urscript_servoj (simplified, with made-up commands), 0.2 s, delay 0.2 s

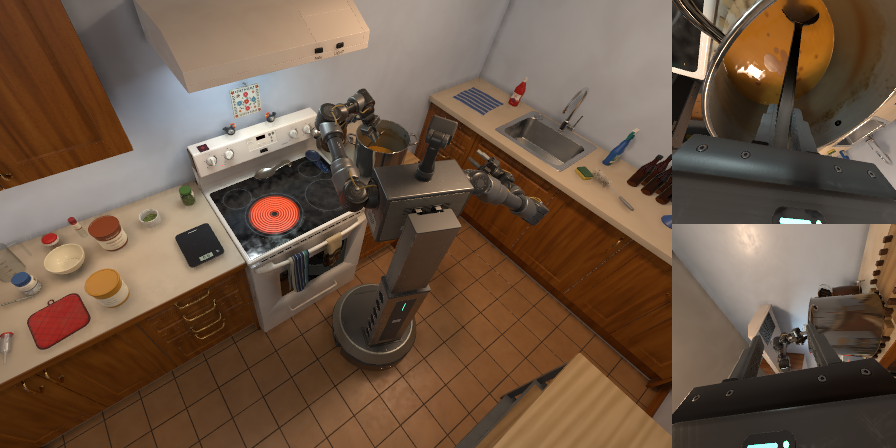R joints -38 61 21 94 15 59 -21, 419 -533 1174, 70 64 32, 28 16 -95, 60. L joints 108 10 -100 77 -61 25 24, 596 -16 1205, 3 -43 -90, 61 -71 36, 20. Torso joints 866. Base. Camera -791 603 2302, 60 -20 -78, -22 -97 7
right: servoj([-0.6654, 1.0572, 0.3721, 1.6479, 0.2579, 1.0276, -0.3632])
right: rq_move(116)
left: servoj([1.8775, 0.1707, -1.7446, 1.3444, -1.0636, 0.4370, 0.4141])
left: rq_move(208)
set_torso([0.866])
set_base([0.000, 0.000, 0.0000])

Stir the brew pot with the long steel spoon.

right: servoj([-0.6657, 1.0579, 0.3719, 1.6492, 0.2577, 1.0257, -0.3638])
left: servoj([1.9131, 0.1903, -1.7039, 1.4052, -1.2141, 0.6115, 0.4988])
left: rq_move(255)
set_base([0.000, 0.000, 0.0004])
